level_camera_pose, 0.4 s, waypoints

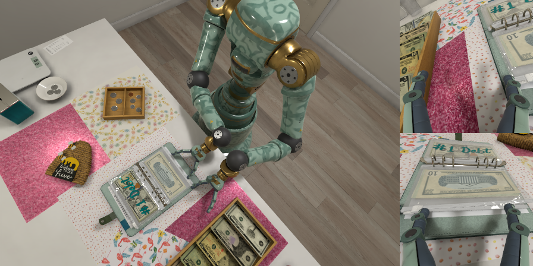R 5 713 180, -75 49 -44, -57 -14 81, 83, tips 0 -49 96, 0 49 97. L 72 703 69, -62 49 -62, -49 37 79, 83, tips 0 50 96, 0 -49 97. Camera 735, 9 92 39, 100 -10 0
R501678295425549456443486581083t500500500i500500500 L518676267438549438451537579083t500500500i500500500

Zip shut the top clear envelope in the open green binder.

R503678294t500497499 L518676267439549438451538579083t500502499
